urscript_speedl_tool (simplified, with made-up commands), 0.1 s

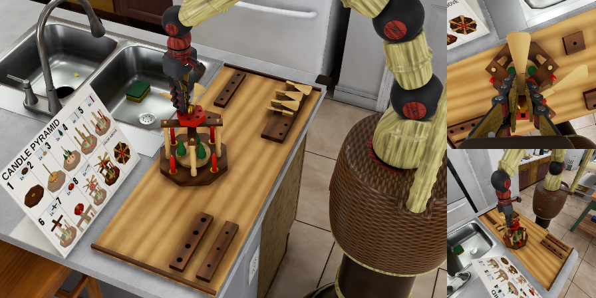R -123 1149 1355, 0 100 0, 67 0 74, 11. Base. Camera 1385, 0 70 71, 100 0 0

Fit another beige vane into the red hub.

speedl(in_tool([0.000, 0.000, 0.000, 0.00, 0.00, 0.00]), a=5)
rq_move(205)
set_base([0.000, 0.000, 0.00])
